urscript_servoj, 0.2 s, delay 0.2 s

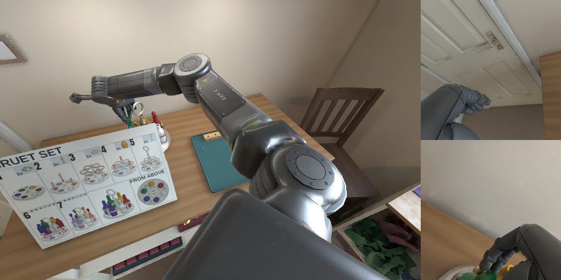R joints 96 30 -110 61 64 -68 84, 668 -300 140, 0 0 -100, 75 -66 0, 18, tips 14 30 124, 24 59 125, 6 65 125, -10 43 56, -22 42 51. L joints 97 29 -46 78 56 -108 33, 567 211 458, -1 0 -100, -100 0 1, 96, tips 15 12 123, 21 -106 124, 4 -106 125, -13 -107 122, -28 -104 102. Torso joints 313. Base. Head -54 46. Camera 54 -65 604, 38 -56 -73, -81 -59 2
servoj([1.6668, 0.5180, -1.9211, 1.0715, 1.1109, -1.1789, 1.4585]) # right
rq_move(208) # right
set_thumb([0.014, 0.030, 0.124]) # right
set_index([0.024, 0.059, 0.125]) # right
set_middle([0.006, 0.065, 0.125]) # right
set_ring([-0.010, 0.043, 0.056]) # right
set_little([-0.022, 0.042, 0.051]) # right
servoj([1.6944, 0.5078, -0.7989, 1.3674, 0.9809, -1.8904, 0.5740]) # left
rq_move(0) # left
set_thumb([0.015, 0.012, 0.123]) # left
set_index([0.021, -0.106, 0.124]) # left
set_middle([0.004, -0.106, 0.125]) # left
set_ring([-0.013, -0.107, 0.122]) # left
set_little([-0.028, -0.104, 0.102]) # left
set_torso([0.313])
set_base([0.000, 0.000, 0.0000])
set_head([-0.9433, 0.8065])

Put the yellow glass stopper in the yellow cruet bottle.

servoj([1.8078, 0.5499, -1.9228, 1.0881, 1.2035, -1.2569, 1.3588]) # right
rq_move(169) # right
set_thumb([0.015, 0.023, 0.124]) # right
set_index([0.024, 0.070, 0.125]) # right
set_middle([0.006, 0.071, 0.125]) # right
set_ring([-0.010, 0.042, 0.062]) # right
set_little([-0.022, 0.040, 0.055]) # right
servoj([1.6973, 0.5069, -0.7986, 1.3670, 0.9813, -1.8923, 0.5741]) # left
set_torso([0.312])
set_base([0.000, 0.000, 0.0002])
